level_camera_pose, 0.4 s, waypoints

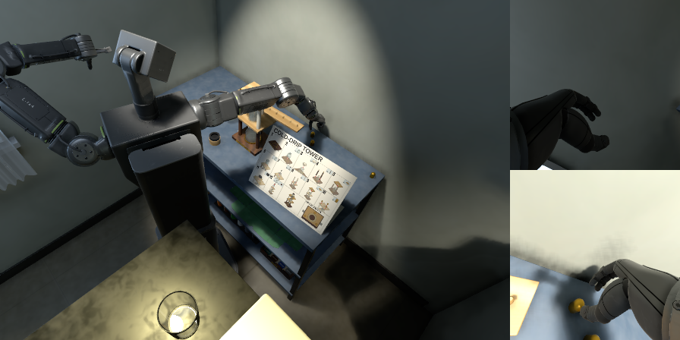R 370 1106 1193, 0 100 0, 93 0 37, 34, tips 13 15 105, 20 63 106, 5 62 105, -8 34 56, -18 32 50. L -628 690 1070, -20 95 25, 58 32 -75, 33, tips 12 -17 105, 20 -62 106, 6 -62 105, -9 -34 55, -18 -33 50. Base. Camera 1952, 3 78 63, 100 -4 0
R593777548500600500593500537034t500500500i500500500m500500500r500500500l500500500 L343672518480595525558532425033t500500500i500500500m500500500r500500500l500500500 B500500500

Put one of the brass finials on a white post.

R592788547500600500593500537035r501500500 L343672518480595525558532425032r500500499
